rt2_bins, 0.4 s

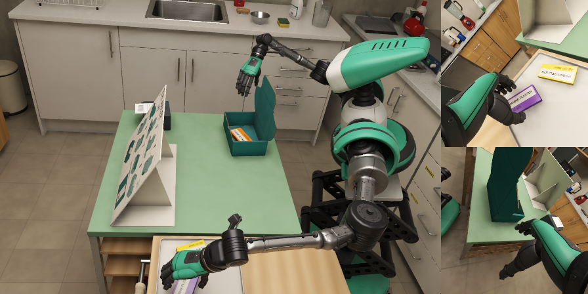R 522 -296 917, 0 0 -100, 26 96 0, 96, tips 15 -12 123, 21 106 124, 4 106 125, -12 107 122, -28 104 102. L 505 665 852, 0 -1 -100, -100 1 0, 61, tips 15 -10 124, 21 -86 126, 4 -85 126, -13 -85 121, -27 -87 109. Base. Camera 366 1183 1683, 14 -79 -60, -97 -24 9

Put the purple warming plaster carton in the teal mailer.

0 128 128 128 128 128 128 0 128 128 128 128 128 128 128 128 128 128 128 128 128 128 128 129 129 104 128 128 128 95 128 131 128 128 128 128 128 129 128 128 128 128 128 128 128 128 128 128
